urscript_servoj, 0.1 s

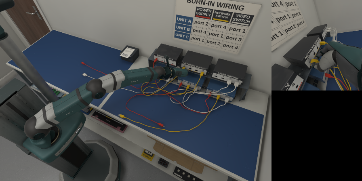R joints -56 68 40 10 75, 523 755 1020, -13 84 -52, 99 9 -11, 3, tips 15 34 124, 16 59 126, 7 45 63. Torso joints 632. Base. Camera 719 -40 1819, -38 49 -78, 86 50 -10
servoj([-0.9795, 1.1954, 0.6963, 0.1822, 1.3109])
rq_move(247)
set_thumb([0.015, 0.034, 0.124])
set_index([0.016, 0.059, 0.126])
set_middle([0.007, 0.045, 0.063])
set_torso([0.632])
set_base([0.000, 0.000, 0.0000])

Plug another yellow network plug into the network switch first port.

servoj([-0.9851, 1.2048, 0.6804, 0.1898, 1.3124])
rq_move(255)
set_thumb([0.020, 0.060, 0.112])
set_index([0.022, 0.031, 0.113])
set_middle([0.007, 0.045, 0.062])
set_base([0.000, 0.000, -0.0001])
